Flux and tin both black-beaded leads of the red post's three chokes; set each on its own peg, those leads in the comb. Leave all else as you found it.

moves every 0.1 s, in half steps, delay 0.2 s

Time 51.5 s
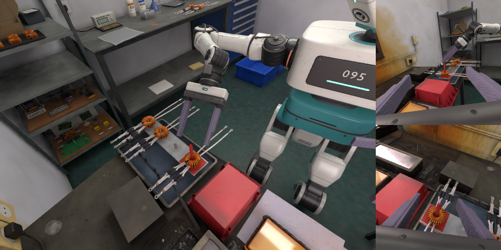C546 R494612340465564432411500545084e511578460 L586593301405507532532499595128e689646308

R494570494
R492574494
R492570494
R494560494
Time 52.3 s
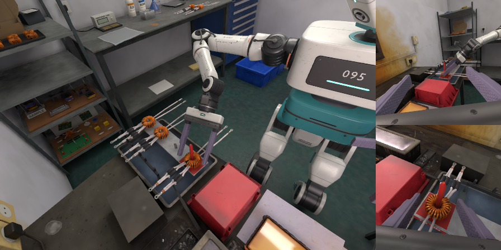C546 R492638337465565432411500545084e509582457 L586593301405507532532499595128e689646308

R500504500
hold
R500500500500500500460
R500500500500500500460
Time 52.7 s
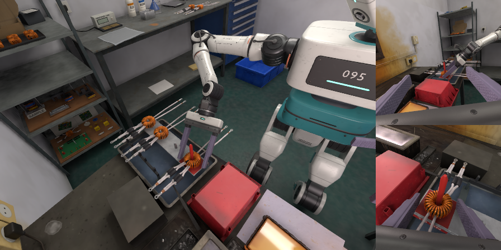C546 R492640337465564432411500545084e509582457 L586593301405507532532499595128e689646308

R500500500500500500460
R500500500500500500460
R500500500500500500490
R500500500500500500490
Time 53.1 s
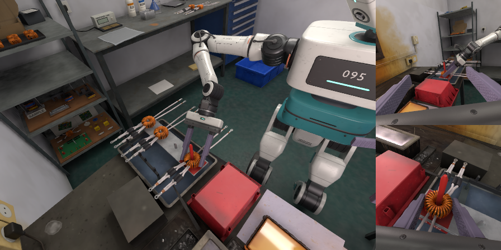C546 R492640337465564432411500545060e509582457 L586593301405507532532499595128e689646308

R500500500500500500490
hold
hold
hold
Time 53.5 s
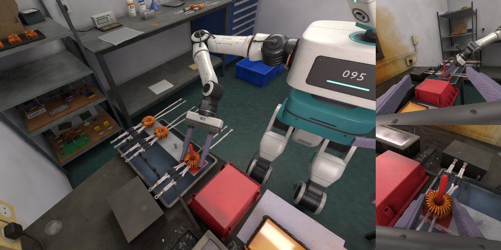C546 R492640337465564432411500545060e509582457 L586593301405507532532499595128e689646308

hold
hold
R500478500
R500452500
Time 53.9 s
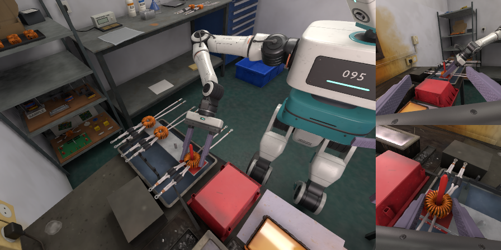C546 R492640337465564432411500545060e509582457 L586593301405507532532499595128e689646308

R498426499500500500500
R498414499
R500410500
R501412498
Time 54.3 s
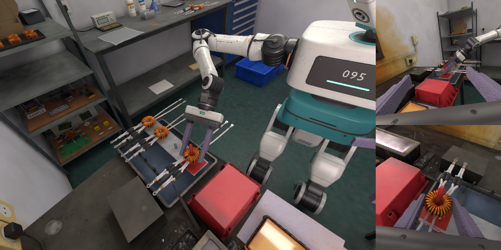C546 R492629337466565433411500546060e510580458 L586593301405507532532499595128e689646308

R505420496
R512432490500500500500
R528452476501500498500
R546474461502498496500e465514438
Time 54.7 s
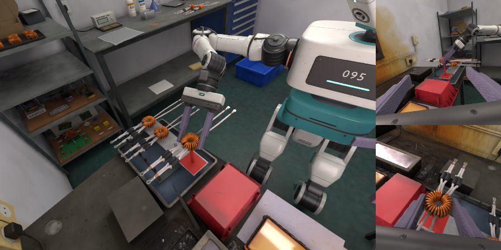C546 R492611337466565433411500546060e508580455 L586593301405507532532499595128e689646308

R564492448505498496500e460514413
R577498439505498496500e460516391
R582502435506496494500e467514383
R581502436504496493500
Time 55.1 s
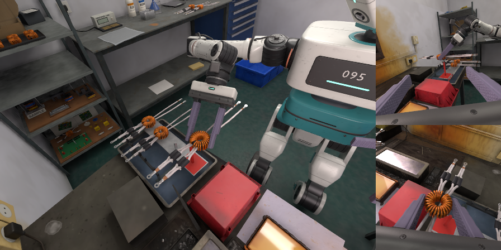C546 R504606328468568435411501545060e500583436 L586593301405507532532499595128e689646308

R574502442504496493500
R566502449503498495500
R550502461503498495500
R535500473
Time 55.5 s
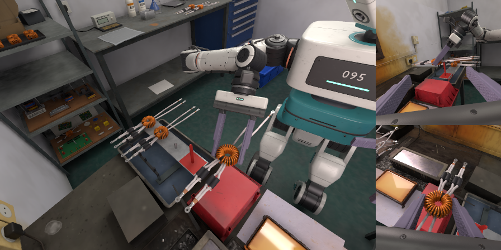C546 R521607315473572437410504543060e498585411 L586593301405507532532499595128e689646307

R518498487
hold
R500498500500500500500
hold
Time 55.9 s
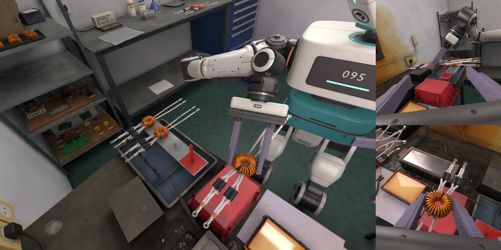C546 R528607310475574437410505542060e499585405 L586593301405507532532499595128e689646307

hold
hold
R511502497504498497500
R523508494510494494500
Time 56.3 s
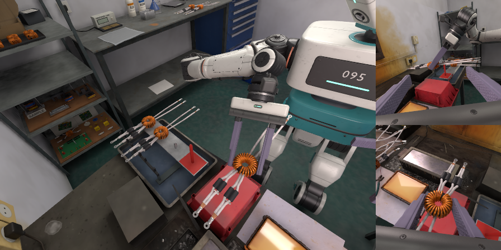C546 R528607310475574438410505543060e498585404 L586593301405507532532499595128e689646308

R539512491515490488500
R549514489519486485500
R554514488522484484500
R556514489522484484500
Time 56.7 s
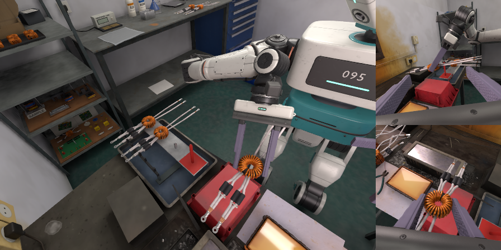C546 R536610308485582445407508537060e500584397 L586593301405507532532499595128e689646308

R556514489520486483500
R556514489520486483500
R556514489520484483500
R553512490520486483500
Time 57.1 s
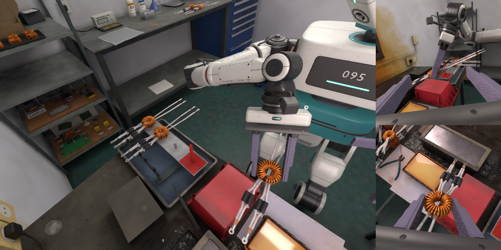C546 R546613306500591458405513529060e504584386 L586593301405507532532499595128e689646308

R545512492518488487500
R535512494515490490500
R523518494509494491500
R513524498505498496500
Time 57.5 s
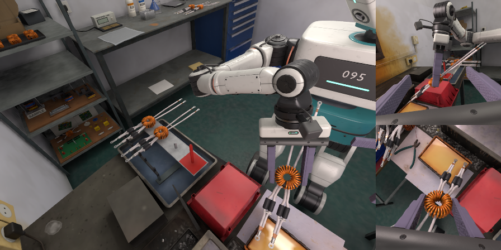C546 R557616304513595473404520521060e508584377 L586593301405507532532499595128e689646307

R507524499501498498500
R503520499
hold
R499502502
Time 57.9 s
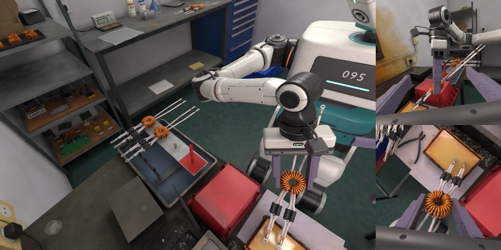C546 R560622304517596476404522520060e509587376 L586593301405507532532499595128e689646307

hold
hold
hold
R492480494
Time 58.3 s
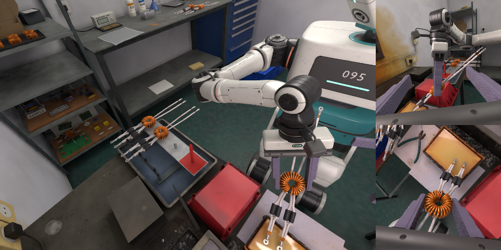C546 R560622304517596476404522519060e509587376 L586593301405507532532499595128e689646308

R484458487
R474438482503500499500
R462432478
R441444475e502456496
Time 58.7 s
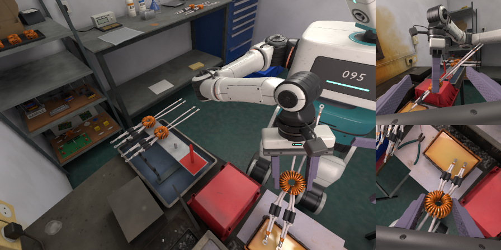C546 R558616302517596477404522520060e510583374 L586593301405507532532499595128e689646308

R423464475e494454511
R408482477e493468512
R402494476e497484505
R406504477
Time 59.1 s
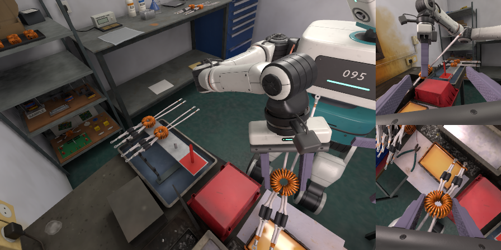C546 R543606296518596478405522520060e509574375 L586593301405507532532499595128e690646308

R415512478
R434528479
R454542480
R473550483
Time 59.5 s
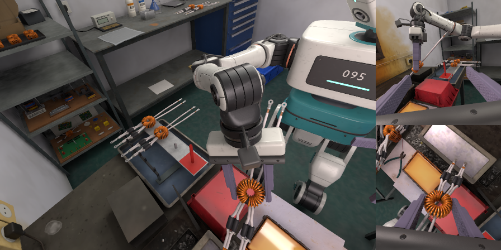C546 R522609290518596478405523520060e510574374 L586593301405507532532499595128e689646308

R484550487
R489540490
R492528494
R497512496
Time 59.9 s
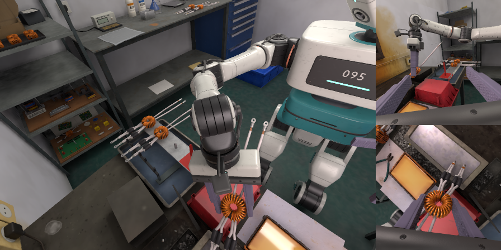C546 R518619287518596478405522520060e510578373 L586593301405507532532499595128e689646308

hold
R500498500
hold
hold
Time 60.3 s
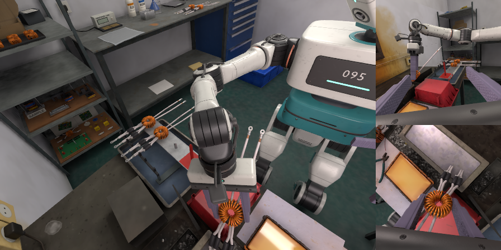C546 R517621286517596478404522520060e510579373 L586593301405507532532499595128e689646308

hold
hold
hold
hold
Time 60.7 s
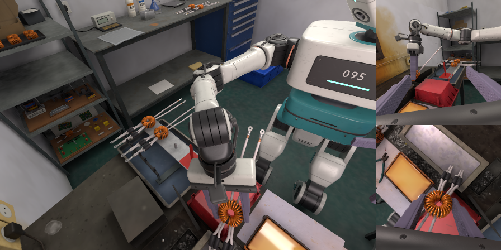C546 R517621286517596478405522520060e510579373 L586593301405507532532499595128e689646308

hold
hold
hold
hold
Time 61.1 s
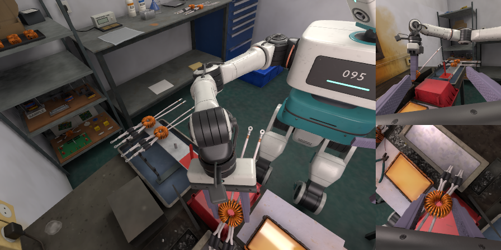C546 R517621286517596478405522520060e510579373 L586593301405507532532499595128e689646308

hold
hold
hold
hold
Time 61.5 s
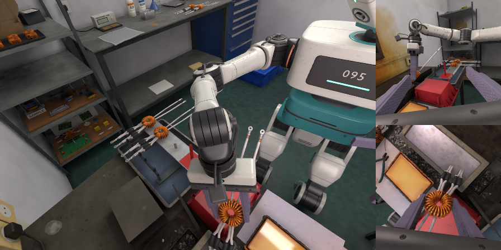C546 R517621286517596478405522520060e510579373 L586593301405507532532499595128e689646308

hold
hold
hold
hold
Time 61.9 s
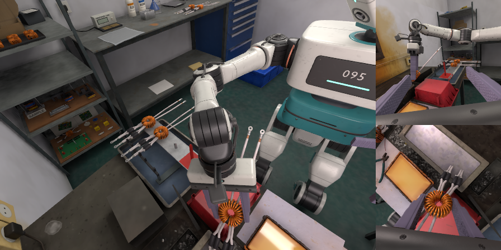C546 R517621286517596478405522520060e510579373 L586593301405507532532499595128e689646308

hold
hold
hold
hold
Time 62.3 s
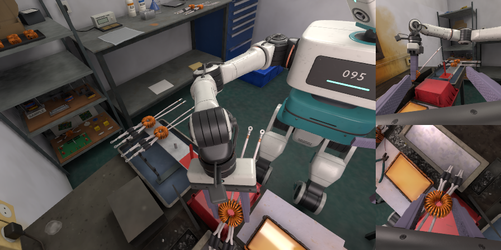C546 R517621286517596478405522520060e510579373 L586593301405507532532499595128e689646308

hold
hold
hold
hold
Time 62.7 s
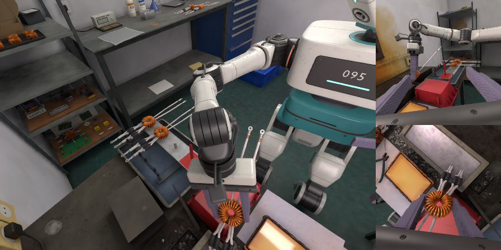C546 R517621286517596478405522520060e510579373 L586593301405507532532499595128e689646308

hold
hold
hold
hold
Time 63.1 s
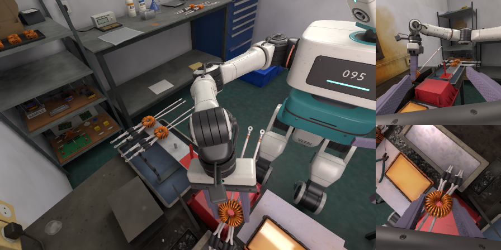C546 R517621286517596478405522520060e510579373 L586593301405507532532499595128e689646308

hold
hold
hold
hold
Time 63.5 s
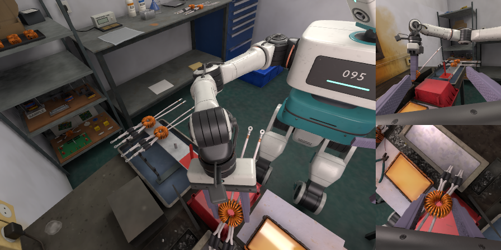C546 R517621286517596478405522520060e510579373 L586593301405507532532499595128e689646308

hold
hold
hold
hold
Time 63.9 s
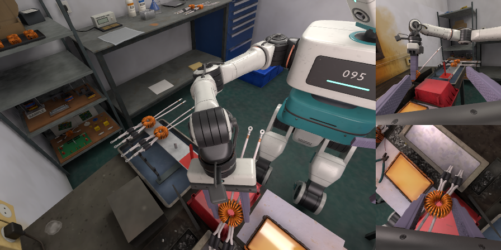C546 R517621286517596478405522520060e510579373 L586593301405507532532499595128e689646308

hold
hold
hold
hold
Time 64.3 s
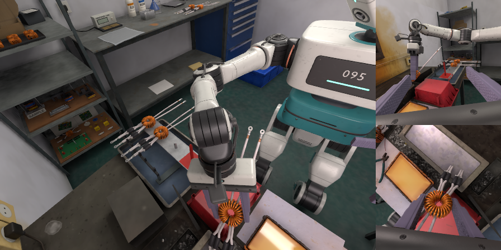C546 R517621286517596478405522520060e510579373 L586593301405507532532499595128e689646308

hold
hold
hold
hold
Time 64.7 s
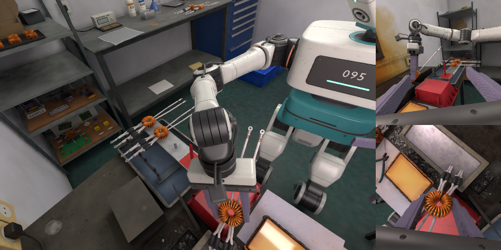C546 R517621286517596478405522520060e510579373 L586593301405507532532499595128e689646308

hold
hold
R503476504497500501500
R507450508496500503500
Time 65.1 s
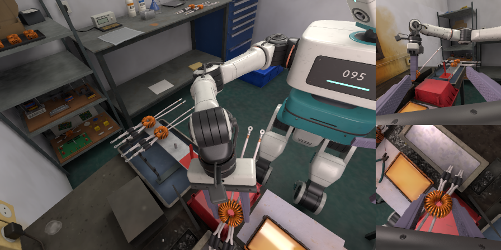C546 R517621286517596478405522520060e510579373 L586593301405507532532499595128e689646308

R510430512494500503500
R508424515491502504500
R500438525489504508500
R496460534488508510500
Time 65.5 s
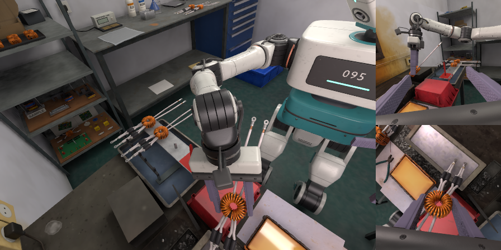C546 R519610288515595474404521519060e509574376 L586593301405507532532499595128e689646308

R485484546485512512500
R478502559481516515500
R476510567478518516500
R476512571477520517500
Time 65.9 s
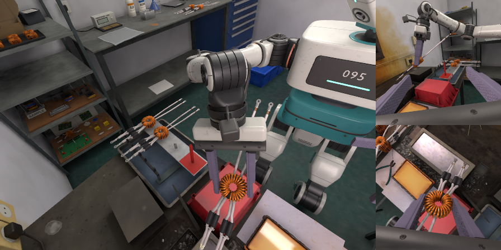C546 R516603297504592462404514525060e501576392 L586593301405507532532499595128e689646308

R474512575477520517500
R472510575477518517500
R462508580480516517500
R453508586483514516500
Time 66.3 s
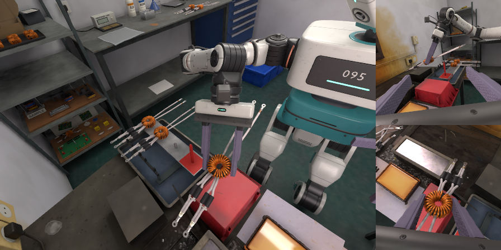C546 R509606315483581444408507539060e498581417 L586593301405507532532499595128e689646308

R443506587486510513500
R435502585490504511500
R429502583494502508500
R428502580494502508500
